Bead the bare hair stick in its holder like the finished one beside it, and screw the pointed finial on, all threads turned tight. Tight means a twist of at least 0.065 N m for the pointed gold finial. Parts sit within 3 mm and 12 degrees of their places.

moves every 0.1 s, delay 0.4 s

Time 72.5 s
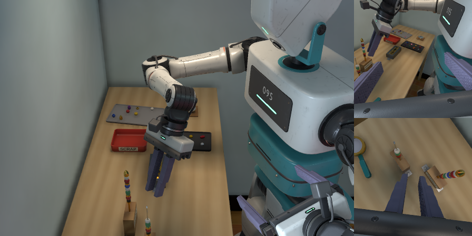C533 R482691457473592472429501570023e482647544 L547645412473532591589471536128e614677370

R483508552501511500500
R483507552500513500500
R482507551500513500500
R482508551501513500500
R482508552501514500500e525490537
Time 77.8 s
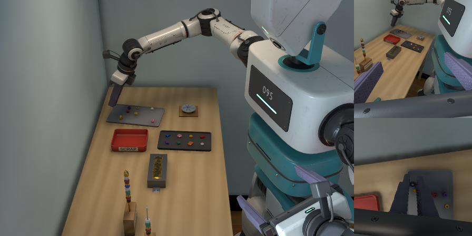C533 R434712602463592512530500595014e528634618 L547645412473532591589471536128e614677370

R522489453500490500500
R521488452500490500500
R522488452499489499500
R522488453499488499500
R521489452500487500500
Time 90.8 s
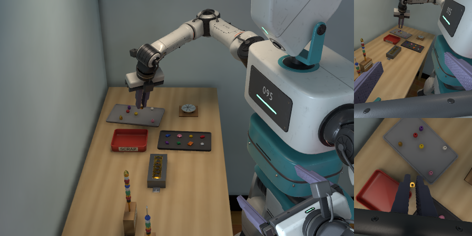C533 R464704583483593533588500547012e526635617 L547645412473532591589471536128e614677370

R507493461500482499500
R506492461499482500500
R506492461499482500500
R506492461500482500500
R505492462500482500500
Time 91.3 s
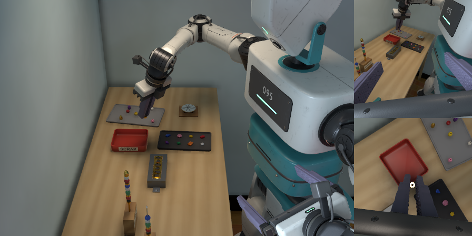C533 R468699560472593525566499575012e517639612 L547645412473532591589471536128e614677370

R505493462499482500500
R504493462500482499500e480502481
R504492462500481500500
R503492461500482500500
R503492460499482500500
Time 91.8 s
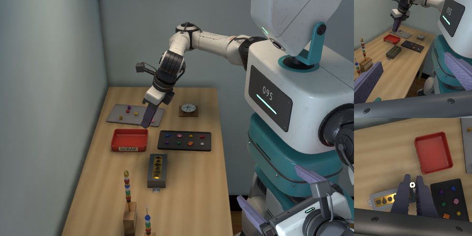C533 R471694538465593514536500593012e506643603 L547645412473532591589471536128e614677370

R503492460499482500500
R504492459500481500500
R504492458500481500500e484492474
R504491457499482500500e486485474
R504491457499482500500e487488473
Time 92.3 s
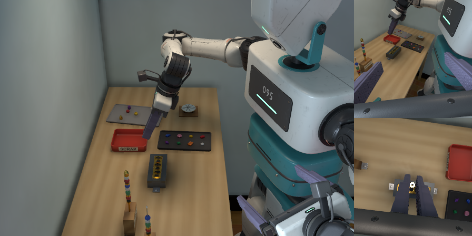C533 R474690517463593501501500600012e495644589 L547645412473532591589471536128e614677370

R505491455500482500500e487495468
R505490453500482500500
R505489450499482500500
R505489448499482500500
R504490447499484500500
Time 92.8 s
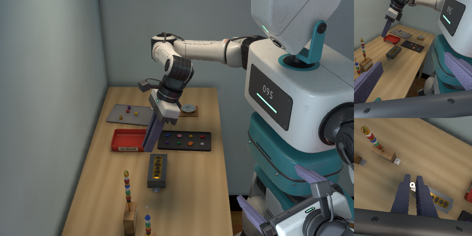C533 R476685493465593488466500594012e486640573 L547645412473532591589471536128e614677370

R503492446499486500500
R502495446499489500500
R500497448499492501500
R498500454499496501500
R497503462
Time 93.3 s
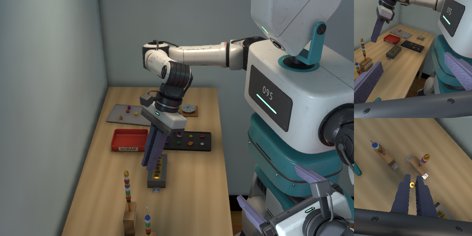C533 R479680465472593477436500577012e481638551 L547645412473532591589471536128e614677370

R496504473
R497503483
R498501492
hold
hold
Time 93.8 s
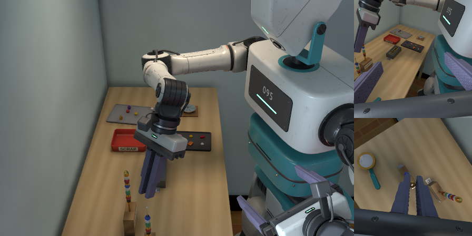C533 R479679438475593474427500568012e483635527 L547645412473532591589471536128e614677370

hold
R500502500
R500505500
R500506500
R500506501
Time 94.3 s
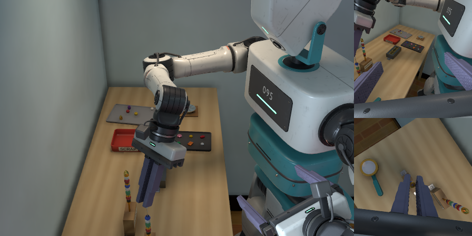C533 R478680433475593473427500568012e485635524 L547645412473532591589471536128e614677370

R500506501
R500507500
R501511499
R501515500
R500515500
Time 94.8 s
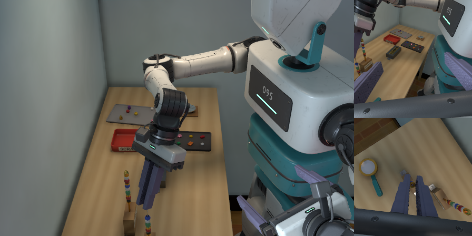C533 R478682433475593473427500569012e484636524 L547645412473532591589471536128e614677370

R500513500
R500508500
hold
R500500500
hold
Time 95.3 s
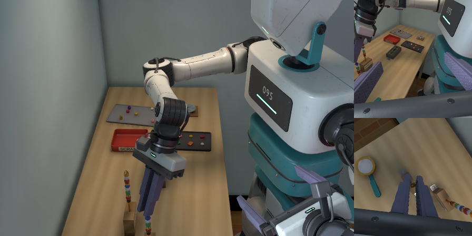C533 R478688433475593473427500569012e484640525 L547645412473532591589471536128e614677370

R500500500500500500510
hold
hold
hold
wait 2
R501499501
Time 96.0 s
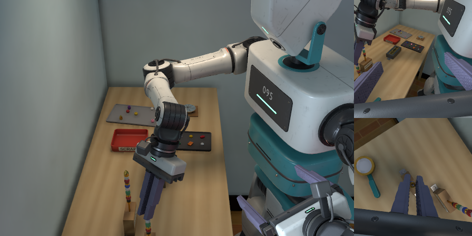C533 R478690433475593473427500569012e485641525 L547645412473532591589471536128e614677370

R505495506
R510491512
R516487521
R518486530
R508493539
R497502546
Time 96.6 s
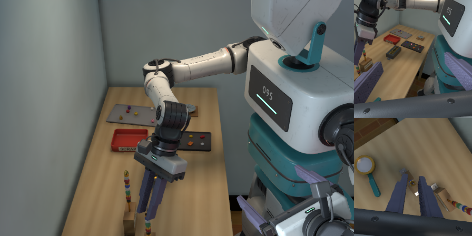C533 R479690435475593473427500569022e484641526 L547645412473532591589471536128e614677370

R490508551
R488509553
R488509553501501499500
R487510553
R487510553501501500500
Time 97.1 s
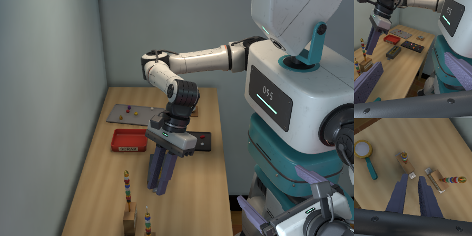C533 R484685453474593473427500569022e482640542 L547645412473532591589471536128e614677370

R487509553500502500500
R487509553
R487510553501501500500
R488510553501502500500
R487509552
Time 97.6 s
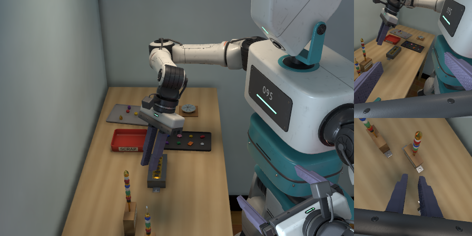C533 R477690482474593473428500569022e487644573 L547645412473532591589471536128e614677370

R487509552501501500500
R487509553501502500500
R487509553500502500500
R487509553500502500500
R487509553
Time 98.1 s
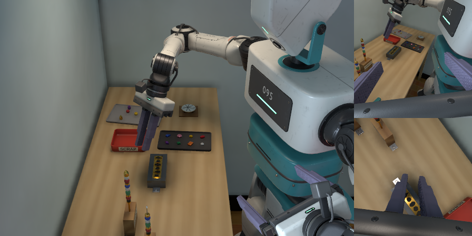C533 R470695512474593474430500571022e505642602 L547645412473532591589471536128e614677370

R487509553500501500500
R488510553500502500500
R488510552e523491508
R487509552501501500500e519495506
R487509553501501500500
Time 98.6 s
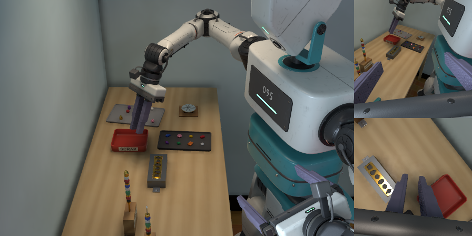C533 R462700541473593475432500574022e527634617 L547645412473532591589471536128e614677370

R488510553501501500500
R487509553500501500500
R487509552500501500500
R487510552
R488514551501501500500
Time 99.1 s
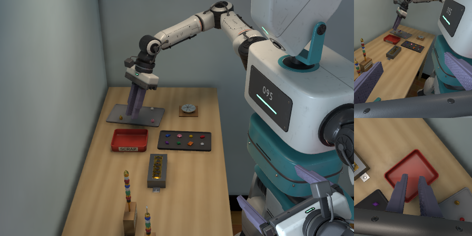C533 R456705568472593475434500575022e540629621 L547645412473532591589471536128e614677370

R489519548
R490523540
R492524531
R495520521
R497514512
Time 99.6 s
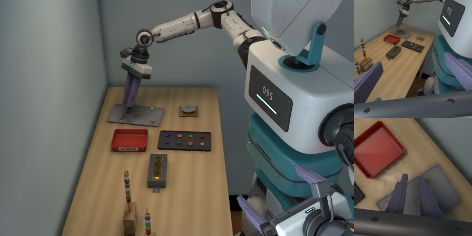C533 R448712600472593475436501576022e539629621 L547645412473532591589471536128e614677370

R499507505
hold
R500500500
hold
R500501500
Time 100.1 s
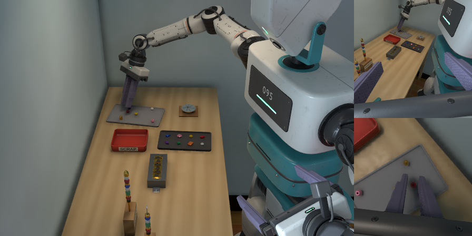C533 R444723616472593476436501577022e532633619 L547645412473532591589471536128e614677370

R499506500
R499511500
R500514500
R500514501
R499510500
R500507499500500500487
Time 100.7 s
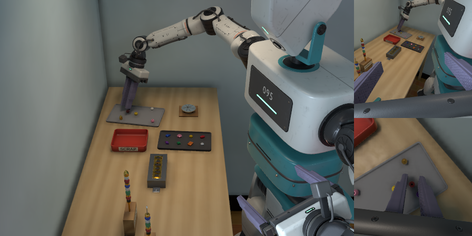C533 R444725616472593476436500577022e531634619 L547645412473532591589471536128e614677370

R500504500
R500502501
hold
hold
hold
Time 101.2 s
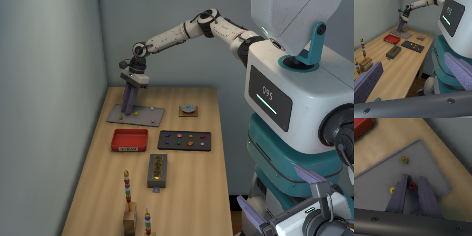C533 R444731616472593476436500577022e529635618 L547645412473532591589471536128e614677370

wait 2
R500492500
R500481499
R501469496
R503461490
R507464478
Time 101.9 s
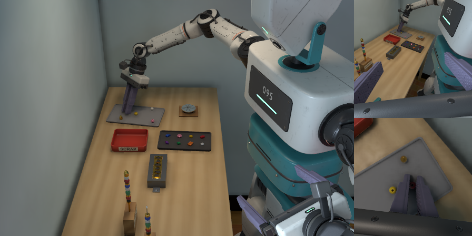C533 R444731616472593476436500577014e529636618 L547645412473532591589471536128e614677370

R510473465e519493506
R511481456
R513486451499499500500
R514489450
R514489449499499500500
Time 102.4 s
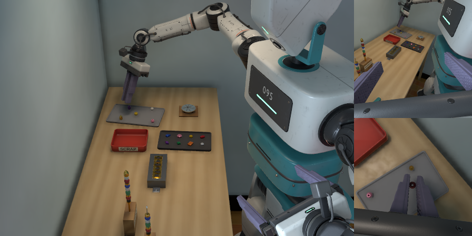C533 R446714609472593477436500577014e536630621 L547645412473532591589471536128e614677370

R514489450
R514489450500499499500
R514489449500498499500
R513489449499498500500
R514489450
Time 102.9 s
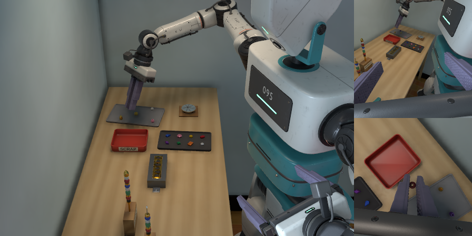C533 R454706582471593476435499576014e542627622 L547645412473532591589471536128e614677370

R514489450499499500500
R513489449499498500500
R512489449
R511488449500499500500
R510488449500498500500e459514479
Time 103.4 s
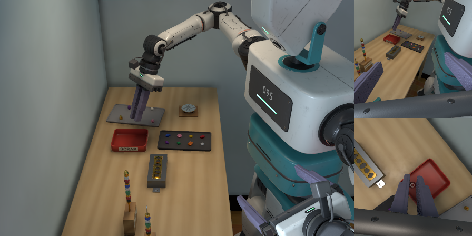C533 R462700554472593475433500574014e537629621 L547645412473532591589471536128e614677370

R509489449e457512472
R508489449e456511467
R508489448499499500500e457509461
R507489448499498500500e460507458
R507489449e463504454
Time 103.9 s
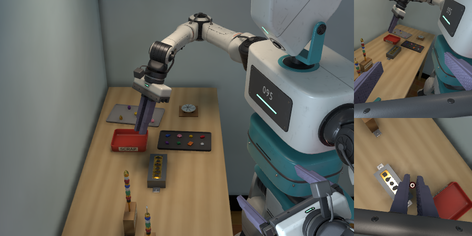C533 R468693525473593474431500572014e518637613 L547645412473532591589471536128e614677370

R508489449500498500500
R508488448
R508488448499499500500
R508488448499499500500
R507489448
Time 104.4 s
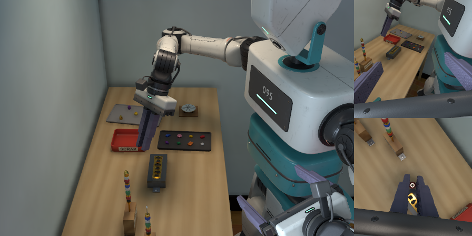C533 R472687496473593474429500571014e495641590 L547645412473532591589471536128e614677370

R506490448499499500500
R506492448499498500500
R505494447
R503497448
R500501454
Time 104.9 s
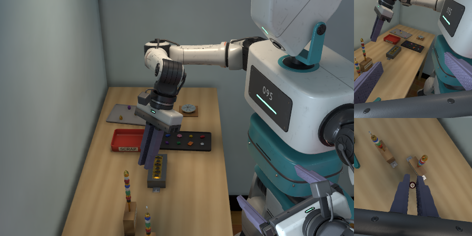C533 R477680467474593474428500570014e482639559 L547645412473532591589471536128e614677370

R499503462
R498503473
R498502483
R499501492
hold
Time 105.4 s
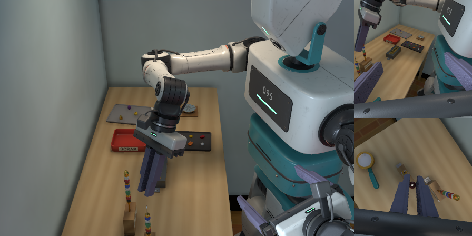C533 R479679440475593473427500569014e483636531 L547645412473532591589471536128e614677370

hold
R500503501
R500505500
R500506500
R500506500
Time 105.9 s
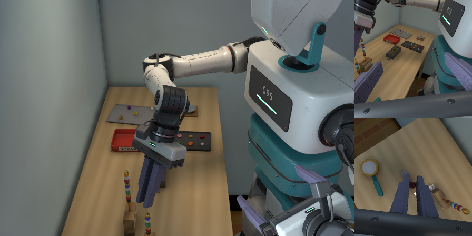C533 R478680433475593472427500568014e484636524 L547645412473532591589471536128e614677370

R500506500
R500506500501500500500
R500509500
R500512500
R500512500
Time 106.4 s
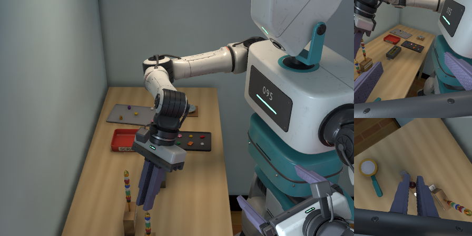C533 R478682433475593472427500568014e484637524 L547645412473532591589471536128e614677370

R500510501
R500506500
R500502500
hold
hold
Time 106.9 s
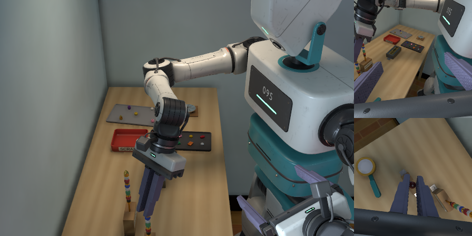C533 R478688433475593473427500568014e485640524 L547645412473532591589471536128e614677370

R500500500500500500510
R500500500500500500509
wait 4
R501499501
R505496505
R510491512
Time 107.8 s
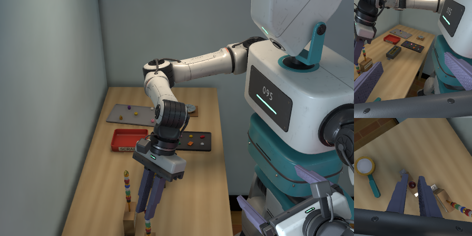C533 R478689433475593473427500568023e484640525 L547645412473532591589471536128e614677370

R517487523
R519486533500501500497
R511493542
R502503549500503499500
R497508553501509499500
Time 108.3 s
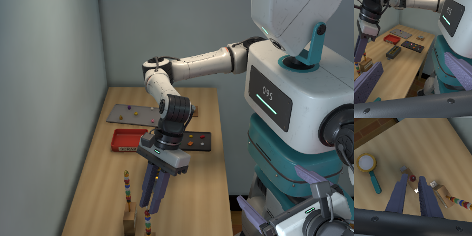C533 R481686437474593473427500568023e484640527 L547645412473532591589471536128e614677370

R494509554501514499500
R494510553501517499500
R494510551501519499500
R494509548501519500500e507501535
R495508544501519500500e507500533
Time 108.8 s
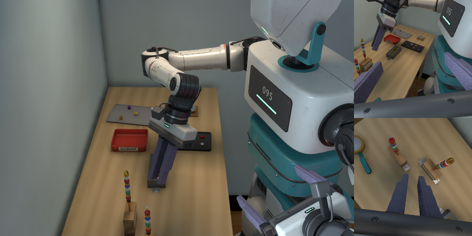C533 R485685463472593475434500575020e481641547 L547645412473532591589471536128e614677370

R496507542501519499500
R496507540500518499500
R496507538500518500500
R497507537501519500500
R497506536501519499500
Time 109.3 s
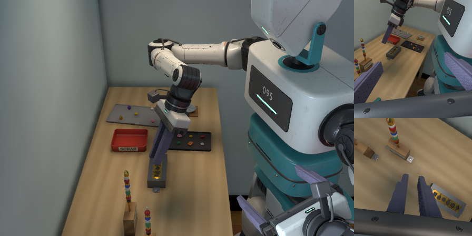C533 R482690489465593486464501593020e485643568 L547645412473532591589471536128e614677370

R497506535500518499500
R497506535500518500500
R497505535501518500500
R497505534501518500500
R497506533500518500500
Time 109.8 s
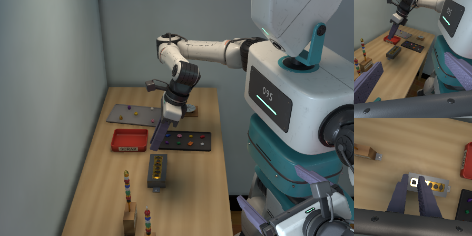C533 R480694510464593499499501600020e491644583 L547645412473532591589471536128e614677370

R498506533500519499500e516494521
R498505533500519499500
R497505533500518500500
R498506533501518500500
R498506533501518500500
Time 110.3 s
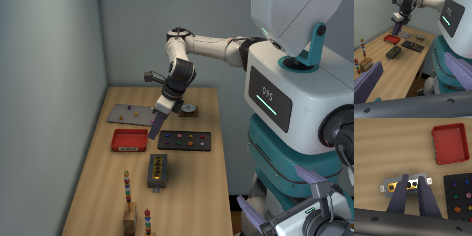C533 R478697530466593511534502594020e500644596 L547645412473532591589471536128e614677370

R498506534500518500500
R498506534500518500500
R498505534500518500500
R498505534500519499500
R498506535500519499500
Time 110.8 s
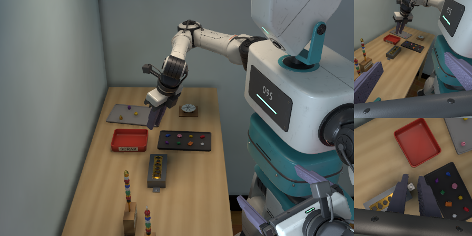C533 R476700548472593522565501576020e509641606 L547645412473532591589471536128e614677370

R498506536500518500500
R498506537500518500500
R498507538500518500500
R498507540500518500500
R497507542500518500500
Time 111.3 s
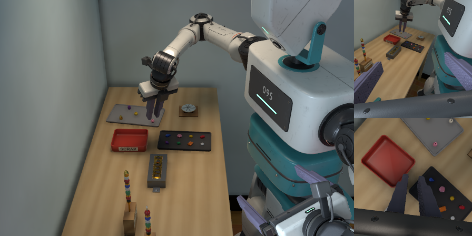C533 R475704568483594530588501548020e520637614 L547645412473532591589471536128e614677370

R497508544500518500500
R497509547501518500500
R497510550501517500500
R496514550500513500500
R496518547500509500500
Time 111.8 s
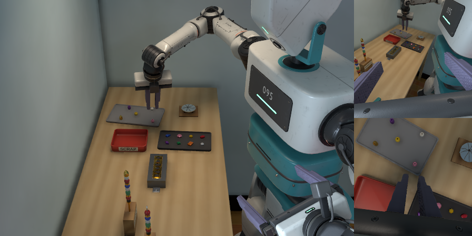C533 R474708590495594534599500514020e530633619 L547645412473532591589471536128e614677370

R497522540500505500500
R497524530
R498519519
R498513510
R499506504
